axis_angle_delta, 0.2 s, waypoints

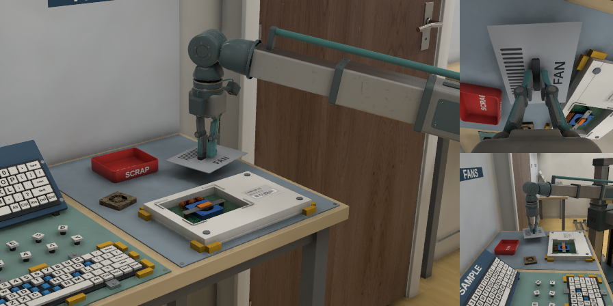R 54 -760 56, 0 0 -100, 28 96 0, 11. Base. Camera 1542 -230 653, -89 -29 -36, -31 95 2

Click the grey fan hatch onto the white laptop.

position: 4.4 1.4 0.8; rotation: 0.00 0.00 -1.00 3.0; gripper: 0.0
base: 0.0 0.0 0.0
